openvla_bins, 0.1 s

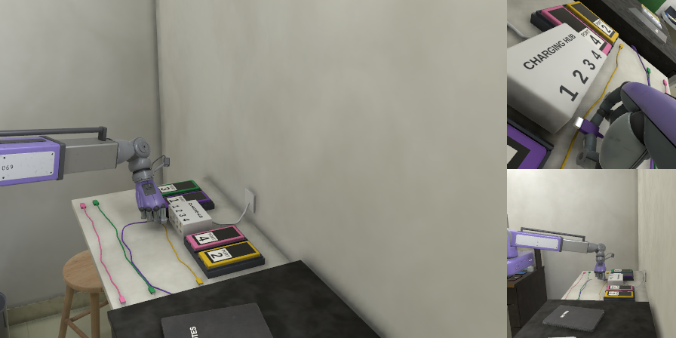R -287 164 1552, 1 88 48, 45 43 -78, 0, tips 18 35 104, 19 59 104, 7 33 70, -8 29 64, -17 31 56. Base. Camera 781, 3 -92 -39

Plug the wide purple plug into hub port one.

129 128 128 129 130 125 0 128 129 127 128 127 127 128 128 128 128 128 128 128 128 128 128 128 128
